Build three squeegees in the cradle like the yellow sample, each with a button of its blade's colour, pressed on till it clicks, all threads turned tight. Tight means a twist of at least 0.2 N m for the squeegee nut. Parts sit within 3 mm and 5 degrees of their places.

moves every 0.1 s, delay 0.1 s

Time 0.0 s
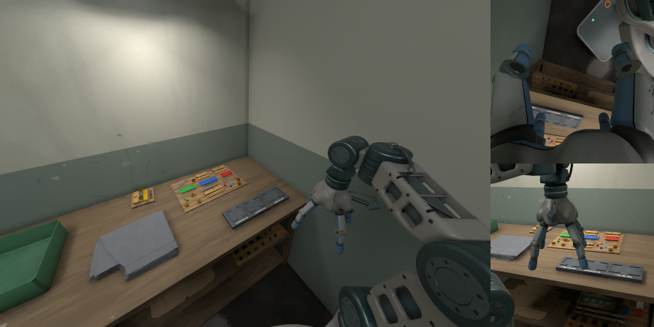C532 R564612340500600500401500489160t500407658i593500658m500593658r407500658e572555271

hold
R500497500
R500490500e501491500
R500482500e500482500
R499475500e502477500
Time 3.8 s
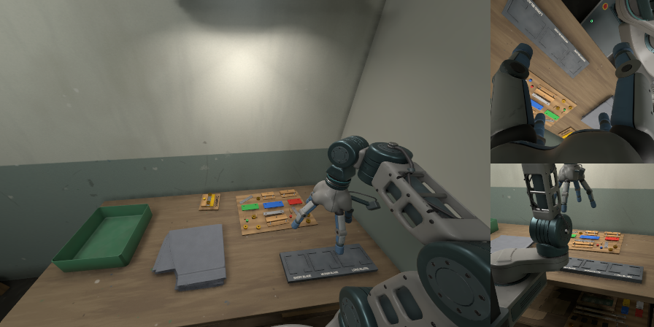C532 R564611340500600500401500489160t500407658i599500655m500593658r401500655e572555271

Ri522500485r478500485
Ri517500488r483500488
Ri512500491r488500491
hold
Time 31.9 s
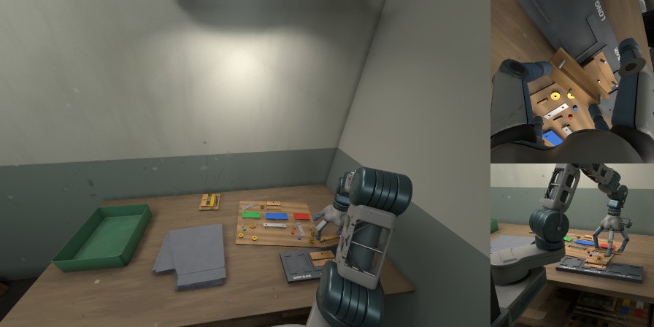C532 R598667368493599488404489473098t500442657i601500654m500559658r400500654e577562322

hold
hold
R503491498501500500500
R508483496503501500500
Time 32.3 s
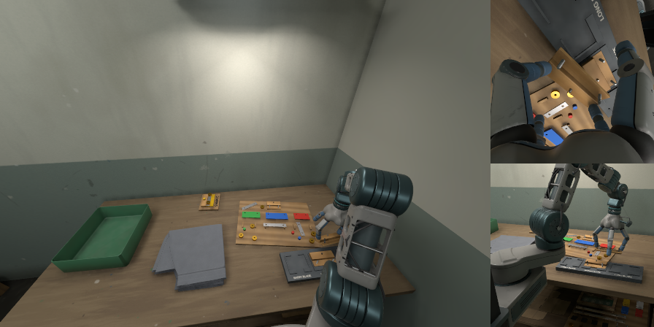C532 R598666368493599488404489473098t500442657i598500656m500559658r402500656e576562321

R517484490507503499500
R525491485511505499500
R529497483513506499500
R530500482514507499500
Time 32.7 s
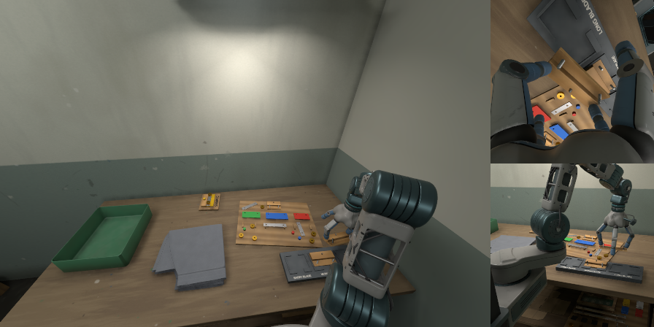C532 R607662363494600503403495478098t500442657i598500656m500559658r402500656e579558310

R529505483513506500500
R527511484513506500500
R522519487513506500500
R516525490513506500500
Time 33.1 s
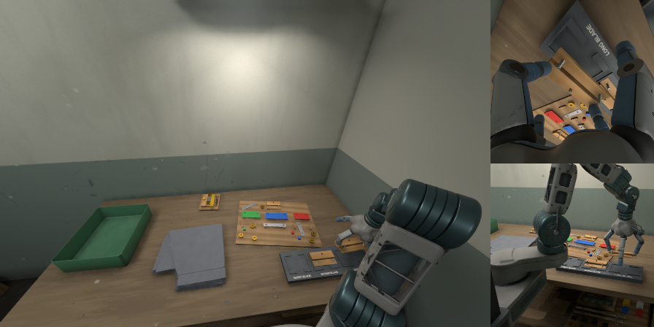C532 R619666357495597522401498486098t500442657i598500656m500559658r402500656e585558301

R510527494510504500500
R505525496507503500500
R501515498
hold
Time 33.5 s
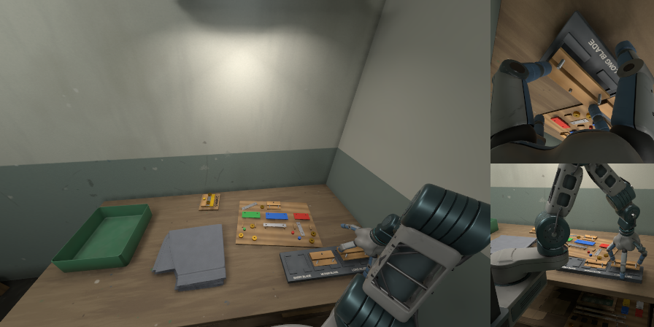C532 R621676355496594533400499491098t500442657i598500656m500559658r402500656e591560301

hold
hold
hold
R500501500
R500503501
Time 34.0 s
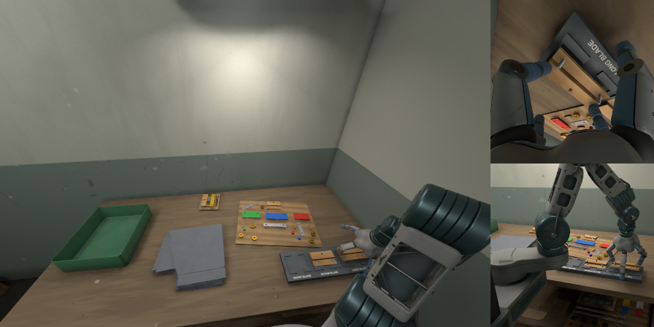C532 R621676355497594533400500491098t500442657i598500656m500559658r402500656e592560301

R500504501
R500503500
R500503499
R500505499
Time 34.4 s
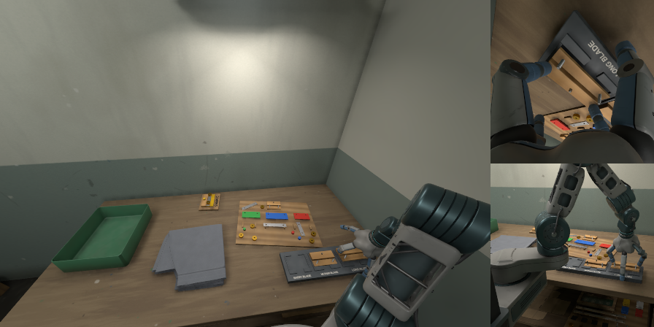C532 R622678355497594533400500491098t500442657i598500656m500559658r402500656e593560302

R500504500
R500502500
R500501500
hold
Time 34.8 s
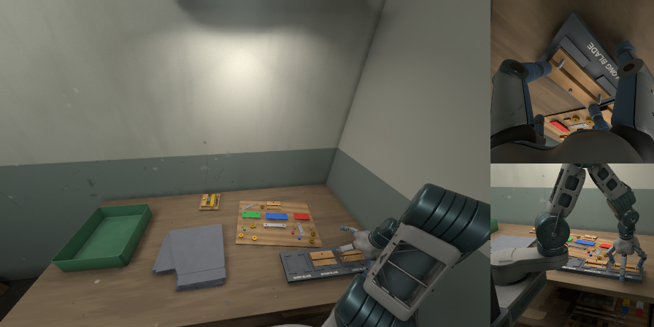C532 R622679355497594533400500491098t500442657i598500656m500559658r402500656e594561302

R500502499
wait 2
Rm500475496r499500499
Rt500510499i506500497m500483498r493500496
R500500500t500498500i515500491m500498500r482500489
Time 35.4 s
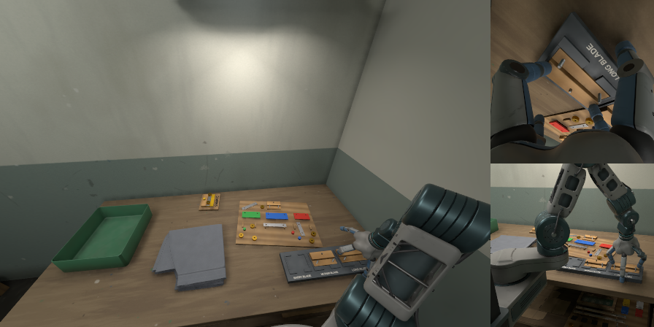C532 R622679355497594533400500491098t500442657i598500656m500559657r402500656e594561302

R500498500499499499500t500490500i524500484m500509500r483500489
R500493501494499499500t500489500m500511500r486500490
R500488502488500499500t500490500i514500490m500511500r488500490
R499485502485500498500t500497500m500505500
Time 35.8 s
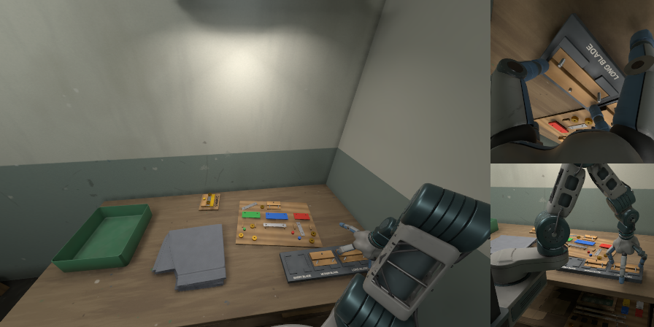C532 R622678355497595530401500490111t500434657i618500643m500564658r385500645e592560303

R499485502484500498500r494500495
R500485501484500498500
R500486502485500499500
R499491501491500499500
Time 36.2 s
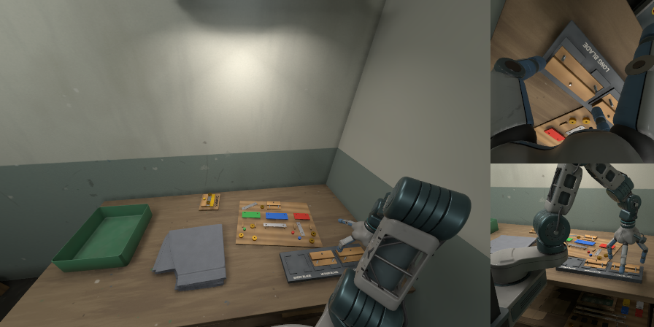C532 R622671355499600505400500490119t500431657i624500638m500569658r376500638e586560310

hold
R500500500
hold
hold
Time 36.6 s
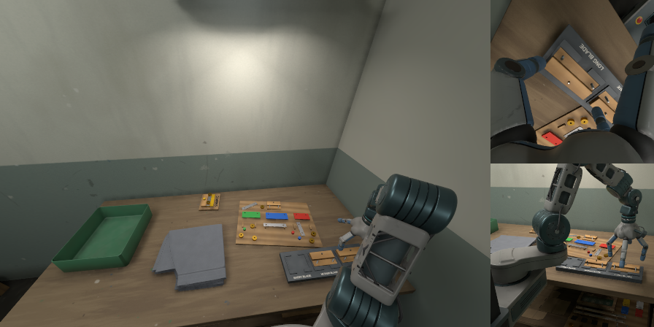C532 R621670355500600500400500490119t500431657i624500638m500569658r376500638e585560311

R492500507500501500500t500513500m500489500
R484500516
R474501527500501500500t500512500m500489500
R469502533500502500500m500489500
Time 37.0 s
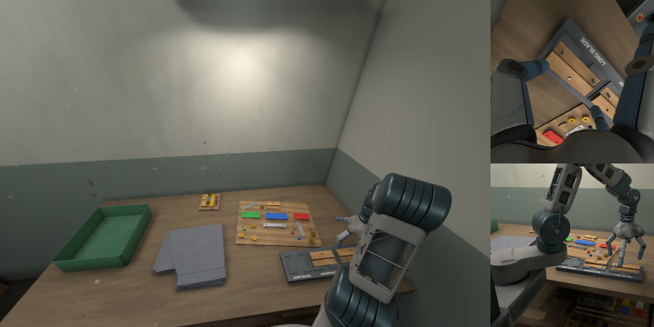C532 R617670360500600500400500491099t500442657i624500638m500561658r376500638e582561315

R465501536500502500500t500505500m500495500
R463501538500502500500t500504500m500495500
R462501538500502500500t500504500m500495499
R463502538500502500500t500511498i497500503m500482496r505500504
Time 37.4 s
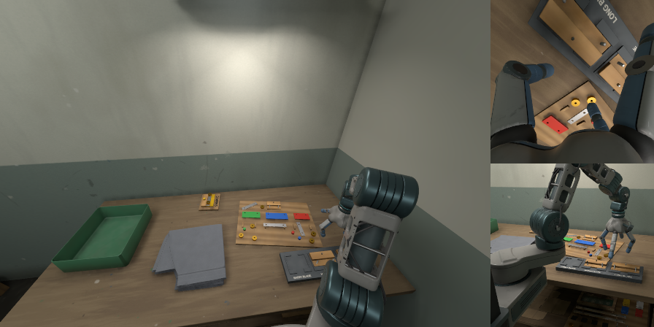C532 R604670373500600500400500494088t500447657i624500638m500554658r376500638e577562322

R463501539t500504499i499500500m500494499r501500501
R463501539500502500500t500498501m500502501r499500499
R462501538m500508502
R463502538501502500500t500496501i501500499
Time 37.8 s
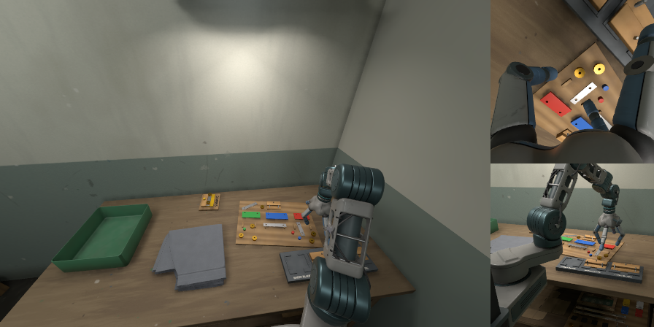C532 R586671392500600499400500497077t500451657i623500639m500547657r377500639e567567336

R463502538501502500500t500499500
R463501538501502500500
R463501538501502500500
R463501538500502501500
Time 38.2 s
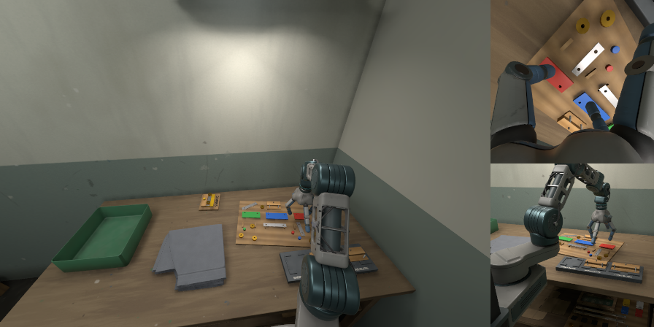C532 R572672406501600500400501500082t500449658i624500638m500550658r376500638e560572344

R463502538500502501500
R463503538501502500500
R464504537
R468505534501501500500
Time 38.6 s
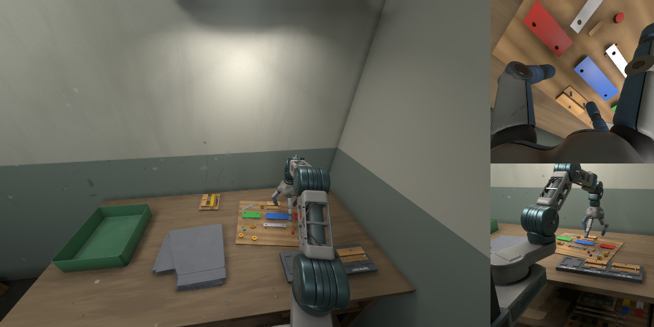C532 R554673425500600499400500503082t500449658i624500638m500551658r376500638e549585358

R476507527
R483508518
R491505509
hold
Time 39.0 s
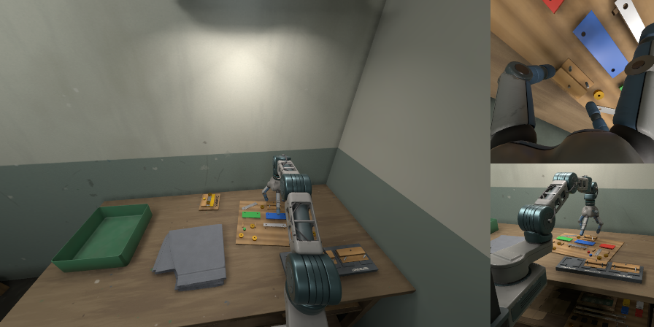C532 R546675434500600499400500504082t500449658i624500638m500551658r376500638e544595364

hold
hold
hold
R501508501
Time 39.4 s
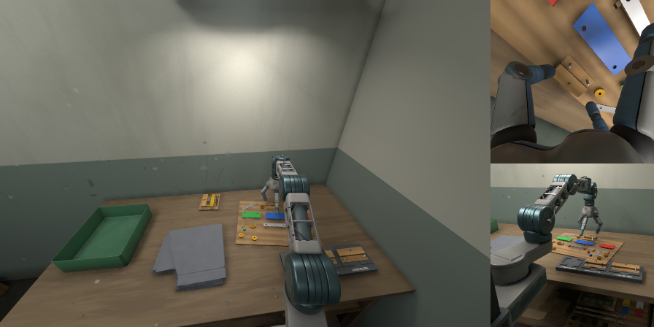C532 R545676435500600500400500504082t500449658i624500638m500551658r376500638e544595364

R501514501
R501516500
R500513500
R500511500
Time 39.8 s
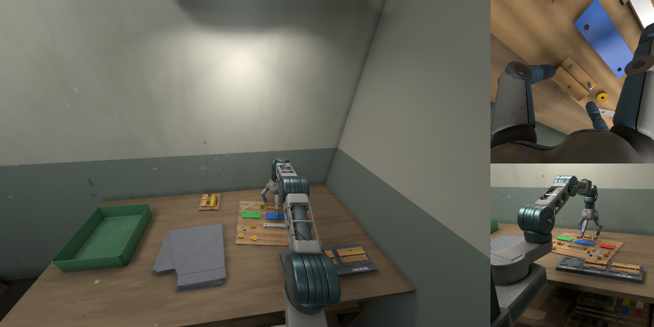C532 R545680435500600500400500504082t500449658i624500638m500551658r376500638e544597365

R500508500
hold
hold
hold
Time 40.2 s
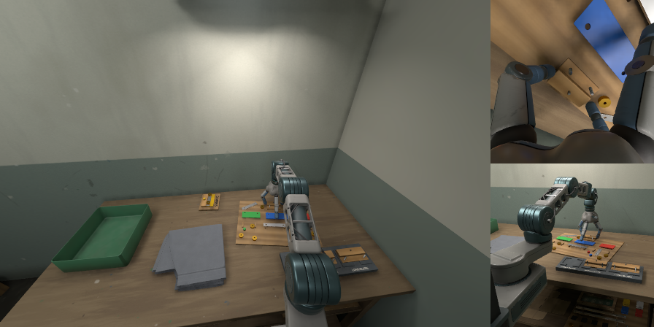C532 R545684435500600500400500504082t500449658i624500638m500551658r376500638e544599366

Rt500505500m500495500
hold
Rt500501500m500495500
Rt500503499m500494499r501500501
Rt500505499i498500502m500491498r504500504
Rt500507499i497500503m500491498r505500504
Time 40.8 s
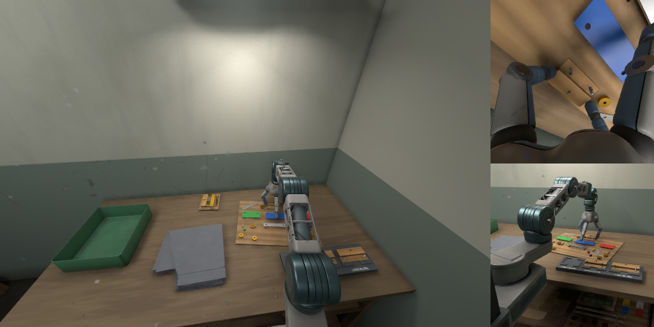C532 R545684435500600500400500504076t500452657i624500639m500547657r377500639e544599365

Ri496500503r507500506
Rt500506499i497500503m500492499
Rt500506499i497500503m500492499r506500504
Rt500506499i494500505m500492499r505500504
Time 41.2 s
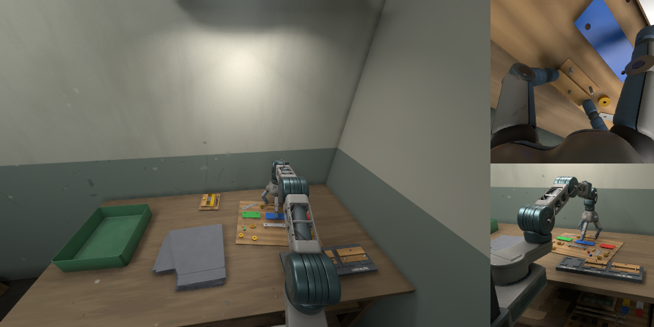C532 R545683435500600500400500504063t500459656i620500642m500540656r384500644e544599366

Rt500505499i496500503m500491498r505500504
Rt500506499m500490498r505500504
R501496500t500507498i498500502m500488497
R501486499t500508498i495500503m500487496
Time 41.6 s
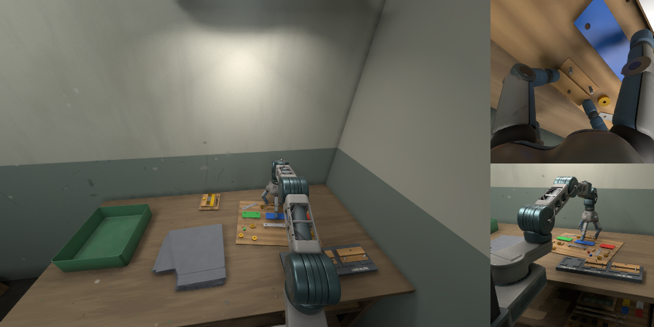C532 R545683435500600500400500504062t500459656i615500645m500540657r389500649e544598365

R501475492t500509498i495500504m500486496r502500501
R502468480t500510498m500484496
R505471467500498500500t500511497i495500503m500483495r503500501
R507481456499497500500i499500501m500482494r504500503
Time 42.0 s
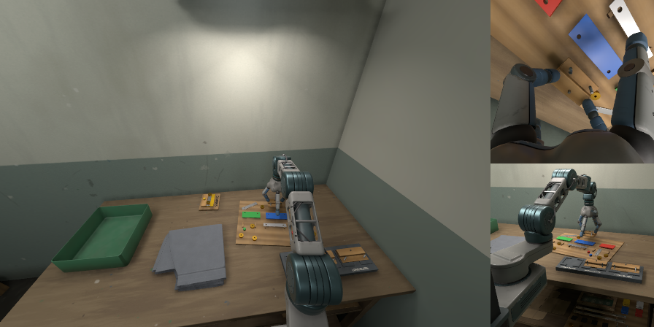C532 R546671427500600501400500503062t500459657i610500649m500540657r392500650e545584358

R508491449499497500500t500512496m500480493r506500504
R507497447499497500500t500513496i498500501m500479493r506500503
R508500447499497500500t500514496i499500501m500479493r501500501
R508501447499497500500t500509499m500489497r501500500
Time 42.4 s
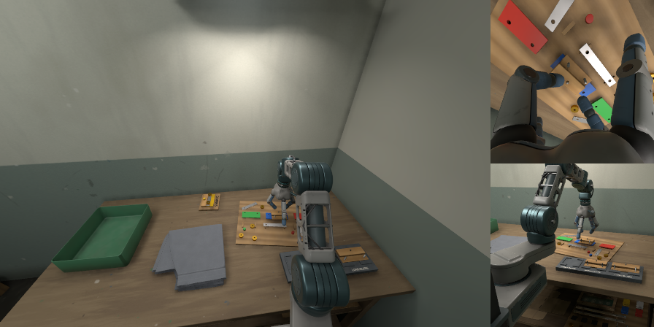C532 R549669408500600501400500499034t500470653i608500651m500523651r397500654e548571346

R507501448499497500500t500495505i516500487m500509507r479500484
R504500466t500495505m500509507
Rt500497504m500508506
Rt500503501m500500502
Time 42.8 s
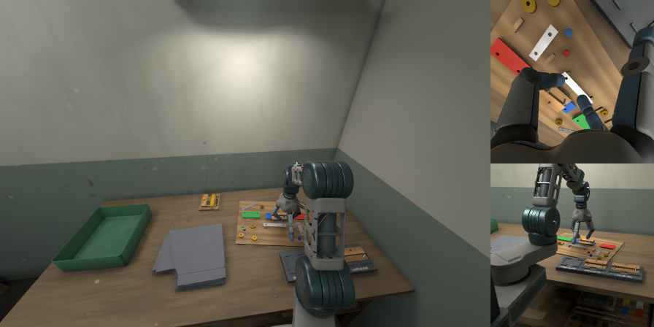C532 R551669392500600501400500496038t500470657i622500640m500527656r379500640e550562332

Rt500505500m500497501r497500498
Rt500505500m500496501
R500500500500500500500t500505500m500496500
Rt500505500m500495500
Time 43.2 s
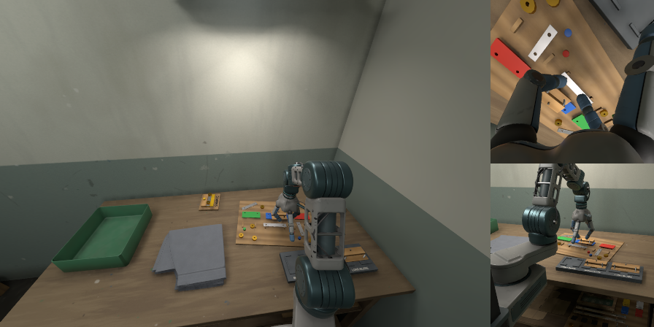C532 R551669392500600500400500496030t500475658i624500638m500524658r376500638e550562333

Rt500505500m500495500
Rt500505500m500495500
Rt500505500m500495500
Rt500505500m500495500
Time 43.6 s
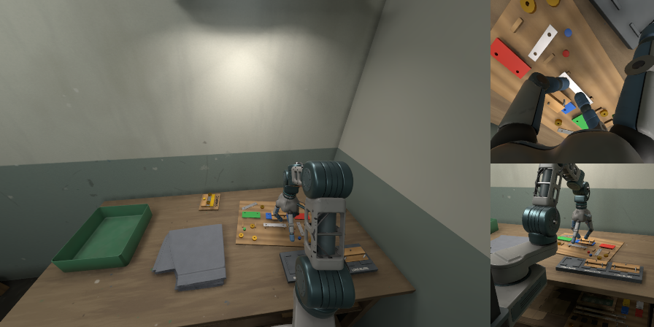C532 R551669392500600500400500496017t500482658i624500638m500518658r376500638e550562332

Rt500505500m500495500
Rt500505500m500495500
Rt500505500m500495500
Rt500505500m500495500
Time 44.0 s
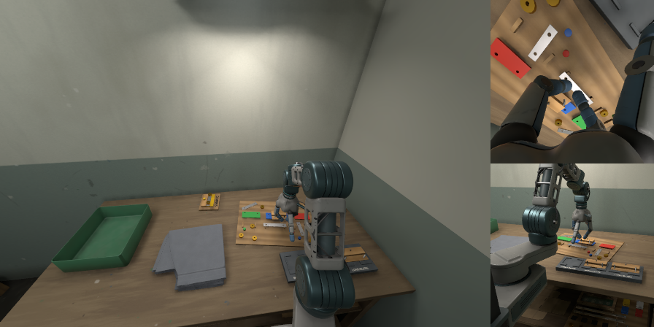C532 R551669392500600500400500496005t500488658i624500638m500512658r376500638e550562332

Rt500505500m500495500
R500500503t500491500m500509500
R498500514500501500500t500478500m500522500
R497501526t500472500m500533500
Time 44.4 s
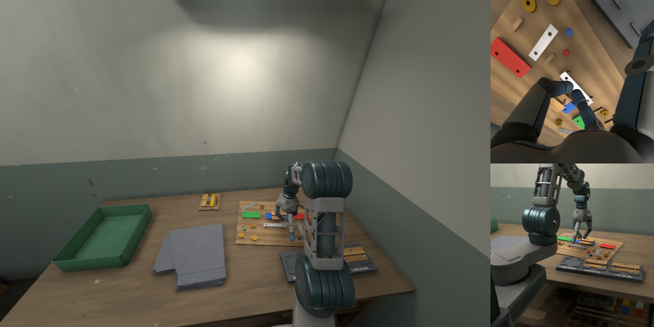C532 R551669394500600500400500497016t500482658i624500638m500517658r376500638e550563335

R496502538500502500500t500473500m500534500
R496503542500503500500t500477499m500524499
R496506535m500513499
R497507524500501500500
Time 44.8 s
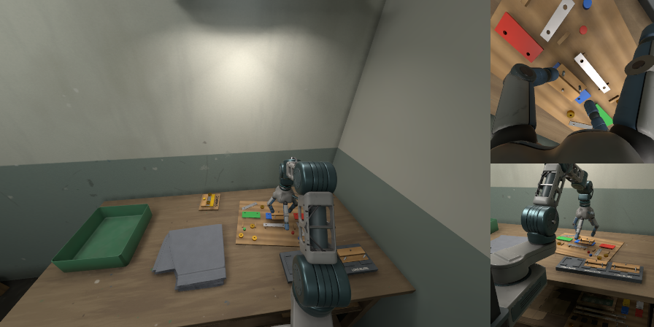C532 R549671409500600499400500499079t500451657i624500638m500549658r376500638e548571346

R499505512t500498500
hold
hold
R500499499
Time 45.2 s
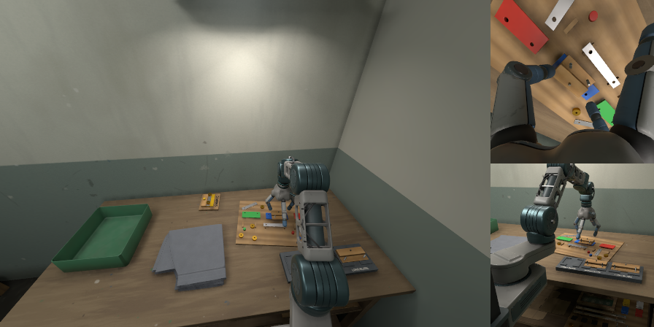C532 R549672413500600499400500500083t500449657i624500638m500551657r376500638e548574349

hold
R500505500
R500512500
R500515500
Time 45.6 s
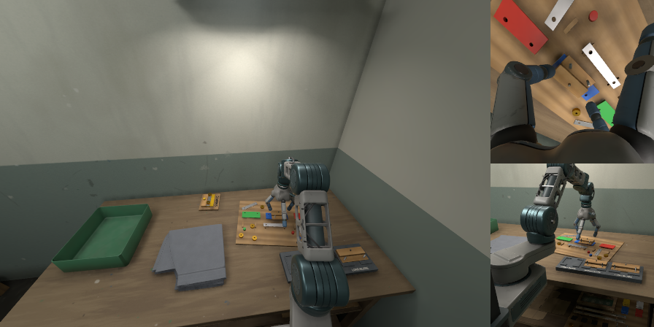C532 R549674413500600499400500500083t500449657i624500638m500551657r376500638e548574350

R500514500
R500511499501500500500
R500508500
R500504500
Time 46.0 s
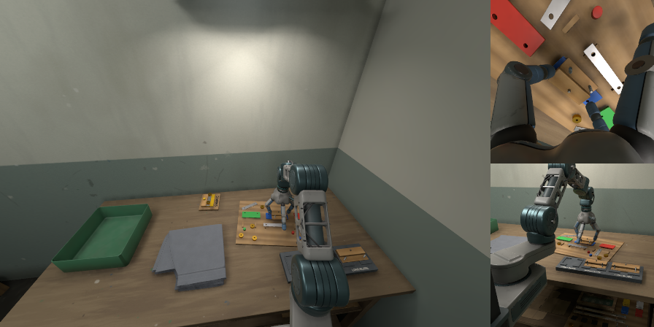C532 R549679413500600500400500500083t500449657i624500638m500551657r376500638e548576351

R500502500
hold
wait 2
Rt500505500m500495500
hold
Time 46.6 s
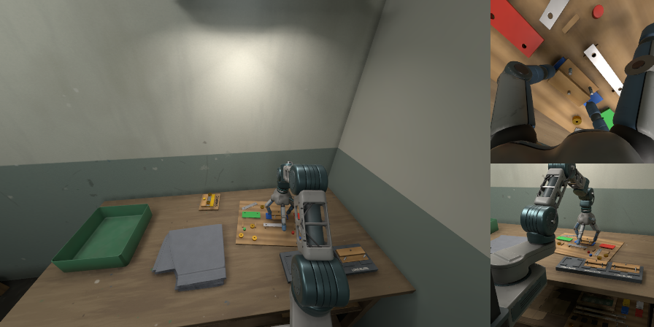C532 R549680413500600500400500500082t500449657i624500638m500551657r376500638e548576351

Rt500505500m500495500
Rt500505500m500495500
Rt500504499m500494499r501500501
Rt500506499i498500502m500490498r503500502
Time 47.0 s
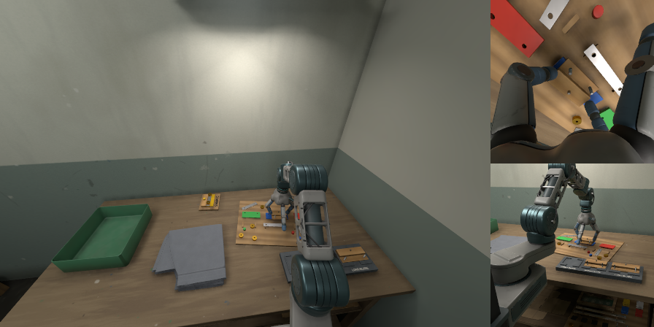C532 R549680413500600500400500500073t500454657i624500638m500546658r376500638e548576351

Rt500507499i496500504m500489498r504500504
Rt500507499i495500505m500490498r506500505
Rt500507499i495500504m500490498r507500505
Rt500507498i496500504m500489497r507500505
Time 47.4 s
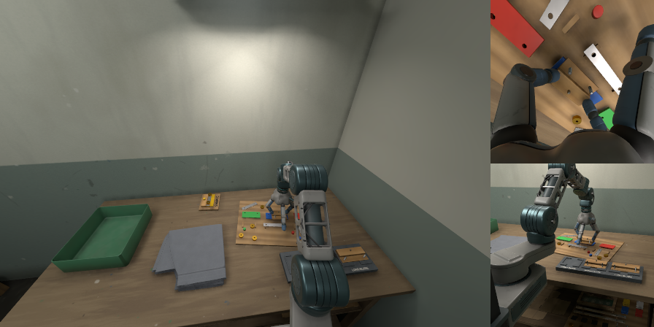C532 R549679413500600500400500500062t500459657i620500642m500540657r381500642e548576351

R500500500t500508498i496500503m500487497r507500505
Rt500509497i494500504m500486496r506500504
Rt500510497m500485495r506500504
Ri494500504m500483495r506500504
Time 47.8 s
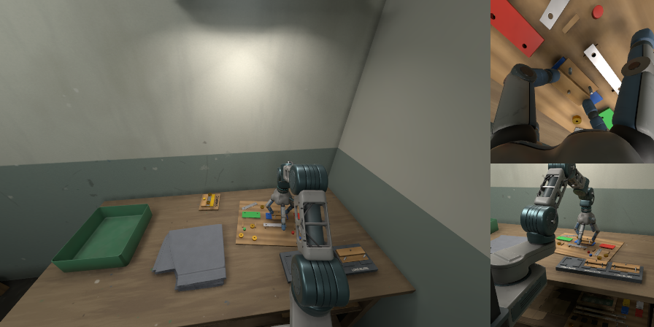C532 R549679413500600500400500500062t500459657i614500646m500541657r389500648e548576351

R500499500t500511497i493500505m500482495r506500504
R500497500t500512497i493500505m500481494r506500504
R500493500t500513496i493500504m500479493r506500503
R500489500t500514496i496500502m500478493r506500503
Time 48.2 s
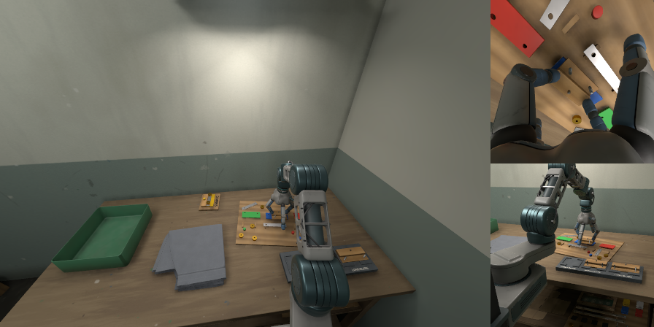C532 R549679412500600500400500500062t500459657i607500652m500541657r395500652e548575350

R500489500
R500493500i496500502r504500502
hold
Ri495500502
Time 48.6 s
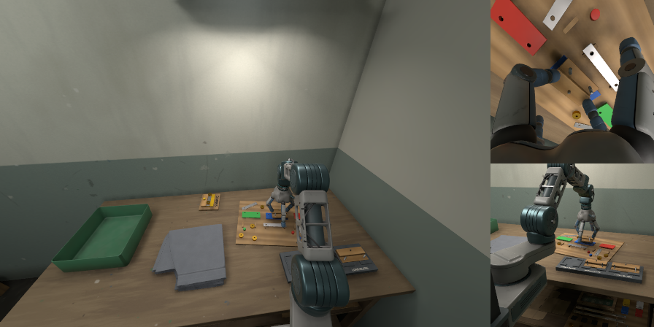C532 R549675413500600500400500500062t500459657i602500654m500541657r401500655e548574349

hold
hold
R501493496
R501484491
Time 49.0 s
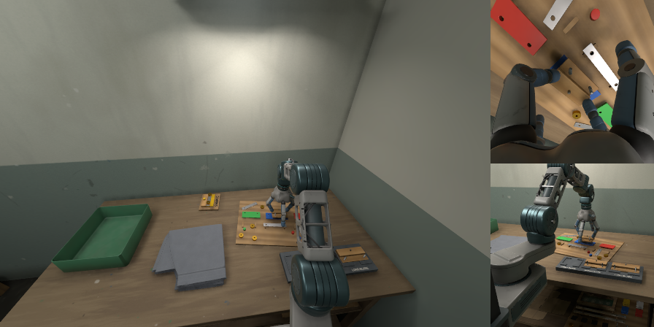C532 R549675412500600500400500500062t500459657i598500655m500541657r402500655e548574349

R503483477500499500500
R505489460500498500500
R507494448500497500500
R508497444
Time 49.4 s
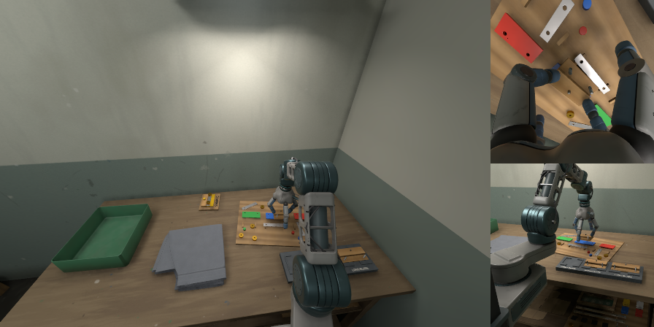C532 R551669400500600501400500498062t500459657i598500655m500541657r402500655e550564336

R508499443499498500500
R508500443499497501500
R508501443499497501500
R507502444499497500500
